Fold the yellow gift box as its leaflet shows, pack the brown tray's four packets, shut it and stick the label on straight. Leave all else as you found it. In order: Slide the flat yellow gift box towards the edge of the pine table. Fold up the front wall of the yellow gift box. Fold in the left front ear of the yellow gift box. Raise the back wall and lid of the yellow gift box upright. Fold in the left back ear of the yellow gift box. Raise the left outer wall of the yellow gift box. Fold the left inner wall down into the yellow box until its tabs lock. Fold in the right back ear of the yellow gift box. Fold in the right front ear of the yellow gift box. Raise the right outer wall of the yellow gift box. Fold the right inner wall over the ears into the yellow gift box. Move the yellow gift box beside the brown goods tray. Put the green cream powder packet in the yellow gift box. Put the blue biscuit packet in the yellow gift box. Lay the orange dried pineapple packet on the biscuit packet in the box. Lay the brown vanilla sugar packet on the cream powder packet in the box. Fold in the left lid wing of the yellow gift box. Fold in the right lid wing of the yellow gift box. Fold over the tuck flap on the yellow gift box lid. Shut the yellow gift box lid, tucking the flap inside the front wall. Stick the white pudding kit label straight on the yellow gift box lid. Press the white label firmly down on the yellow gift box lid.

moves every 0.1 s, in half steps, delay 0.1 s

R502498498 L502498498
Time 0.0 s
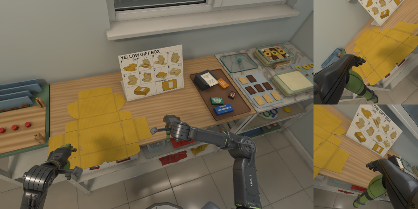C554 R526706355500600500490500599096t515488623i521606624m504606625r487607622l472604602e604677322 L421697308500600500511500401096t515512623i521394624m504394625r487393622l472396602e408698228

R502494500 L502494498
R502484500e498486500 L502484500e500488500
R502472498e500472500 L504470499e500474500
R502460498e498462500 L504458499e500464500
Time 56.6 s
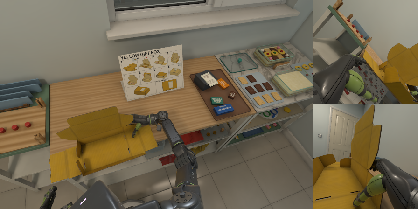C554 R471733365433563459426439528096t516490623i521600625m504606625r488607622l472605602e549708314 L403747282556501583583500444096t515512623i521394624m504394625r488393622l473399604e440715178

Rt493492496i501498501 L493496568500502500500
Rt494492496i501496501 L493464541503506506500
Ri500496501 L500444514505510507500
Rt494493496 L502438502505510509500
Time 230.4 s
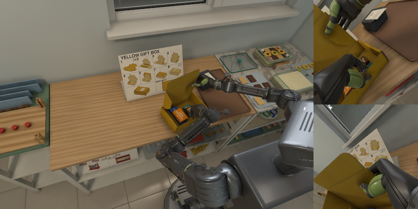C554 R564697430407520470469500595005t516531623i521549625m504552624r488553621l472556610e681672386 L577730392500600501521501402000t520459624i523446625m508450625r488456619l472450609e527712323

R529500504500520500500
R527500505500518500500m501493495r500497499l501496499
R523500503500516498500
R514500502500512498500 Li496519491m497512493r501505498
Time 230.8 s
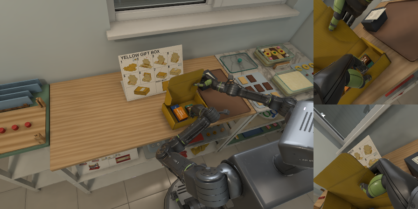C554 R570697432404520483483500598004t516531623i521549625m504551623r488553621l472555610e687682380 L577730392500600501520501402000t519459624i523446625m508450625r488454620l472450609e527711323

hold
R502500500
Lt503463478m503513493r502507496
hold
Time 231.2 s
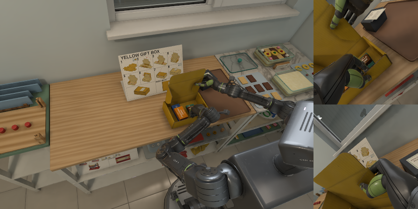C554 R572697432403521488487499599004t516531623i521549625m505552623r487553621l472555610e688685378 L577730392500600500520500402000t518459624i523447625m502450625r487453621l472450609e527711323

Lt502471485i497514493m502510494r502505498
R502504500 Lt500489496i498505498m500504498r500502500
R502508500 L498500498t500501500i500499500m499499500r499499500l500499500
R502512500t502532486i498477487m500492496r501496499l502496499 L497480496t500503500i500497500m500497500r499496500l500496500
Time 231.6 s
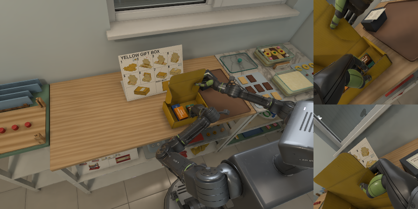C554 R572697432403520488487499599004t516531623i521549625m505552623r487553621l472555610e688685378 L577730392500600501520500402000t519460624i523447625m502450625r488452621l472450609e527711323

R500516500 L497456496t500504500i501495500m499495500r500497499l500495500e491474525
L500442498500500500500t498517500i501484500m499484500r500477500l500478500e477454539
L496438501502500502500t497523500i499477500m500477500r500475501l500472500e473446542
L491420507512500502500m502483500r500482500e479450537
